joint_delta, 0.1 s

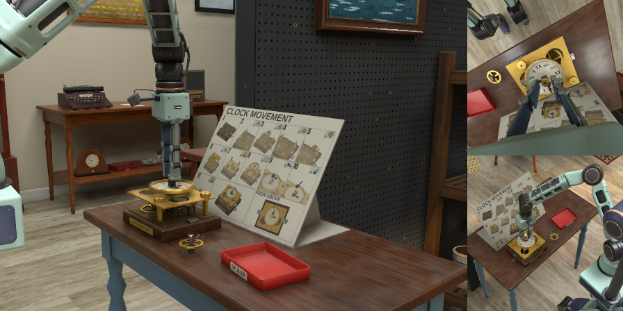R joints 19 45 57 103 -45 57 -117, 486 186 137, 1 1 -100, 11 99 1, 30. Torso joints 331. Base. Camera -32 -847 395, 55 81 -19, 83 -56 1

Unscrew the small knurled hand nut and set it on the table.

R474474453499546477716500 B500500500
